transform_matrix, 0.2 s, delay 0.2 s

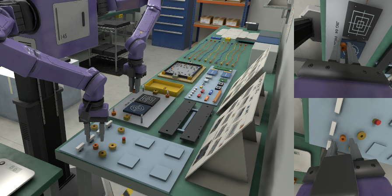R 360 -199 59, 0 0 -100, 87 50 0, 38. L 315 175 87, 1 -1 -100, 100 0 1, 18. Base. Camera 846 -834 597, -38 82 -44, 90 44 4
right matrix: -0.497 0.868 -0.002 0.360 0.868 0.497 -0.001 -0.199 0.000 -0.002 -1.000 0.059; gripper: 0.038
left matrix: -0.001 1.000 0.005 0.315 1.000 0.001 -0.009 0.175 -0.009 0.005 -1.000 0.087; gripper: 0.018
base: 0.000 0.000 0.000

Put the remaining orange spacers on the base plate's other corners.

right matrix: -0.496 0.868 -0.001 0.360 0.868 0.496 -0.002 -0.199 -0.001 -0.002 -1.000 0.059
left matrix: -0.002 1.000 0.001 0.295 1.000 0.002 -0.001 0.294 -0.001 0.001 -1.000 0.086; gripper: 0.010
